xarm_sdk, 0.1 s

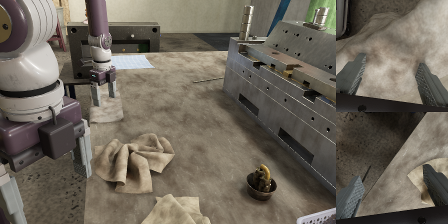R 413 16 936, 0 0 -100, 0 100 0, 94. L 10 516 773, 0 0 -100, -8 100 0, 80. Camera 675 -127 1198, -45 76 -47, 85 52 4
right.set_servo_cartesian([413.0, 15.7, 936.3, -179.9, -0.1, -180.0])
right.set_gripper_position(850)
left.set_servo_cartesian([9.8, 516.3, 773.4, 179.9, -0.2, -175.6])
left.set_gripper_position(722)

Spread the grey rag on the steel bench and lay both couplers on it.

right.set_servo_cartesian([413.2, 15.7, 936.2, -179.9, -0.1, -180.0])
left.set_servo_cartesian([10.8, 518.3, 771.5, 180.0, -0.2, -185.1])
